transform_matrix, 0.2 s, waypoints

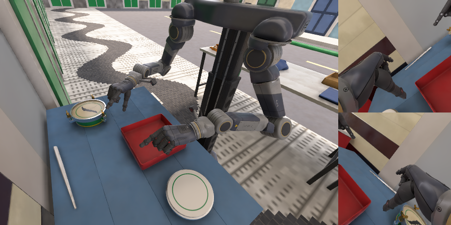R 520 -142 147, 60 24 -77, 71 28 64, 72, tips 15 -12 123, 15 106 124, 6 43 75, -10 40 66, -21 39 60. L 520 140 146, 59 -24 -77, -71 29 -64, 72, tips 15 12 123, 15 -106 124, 6 -43 75, -10 -40 66, -21 -39 60. Base. Camera 726 391 577, -55 -54 -64, -74 67 7
right matrix: -0.369 0.712 0.598 0.520 0.930 0.280 0.239 -0.142 0.002 0.644 -0.765 0.147; gripper: 0.072; thumb: 0.015 -0.012 0.123; index: 0.015 0.106 0.124; middle: 0.006 0.043 0.075; ring: -0.010 0.040 0.066; little: -0.021 0.039 0.060
left matrix: -0.376 -0.714 0.591 0.520 -0.927 0.287 -0.243 0.140 0.004 -0.639 -0.769 0.146; gripper: 0.072; thumb: 0.015 0.012 0.123; index: 0.015 -0.106 0.124; middle: 0.006 -0.043 0.075; ring: -0.010 -0.040 0.066; little: -0.021 -0.039 0.060
base: 0.000 0.000 0.000

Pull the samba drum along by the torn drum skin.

right matrix: -0.368 0.712 0.598 0.519 0.930 0.282 0.238 -0.141 0.000 0.644 -0.765 0.148; index: 0.016 0.106 0.124; little: -0.021 0.040 0.060
left matrix: -0.376 -0.713 0.592 0.520 -0.927 0.286 -0.244 0.141 0.004 -0.640 -0.768 0.147; ring: -0.010 -0.041 0.066
base: 0.031 -0.034 -0.028
